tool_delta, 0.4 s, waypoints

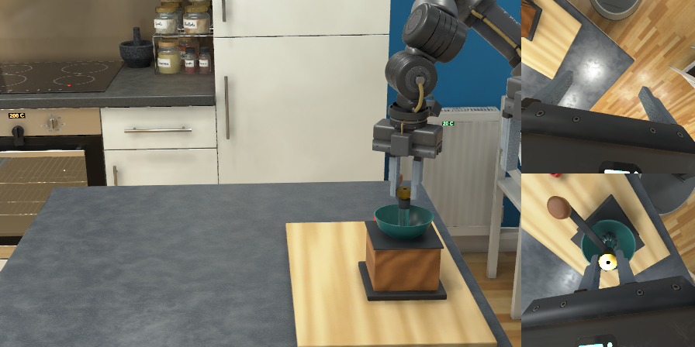R 246 519 1347, 0 100 0, 89 0 -45, 26. L 358 364 993, 0 100 0, 43 0 -90, 110. Camera 1623, -1 34 94, 100 2 0

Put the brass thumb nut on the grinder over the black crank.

R500500500500499561474 L500501500
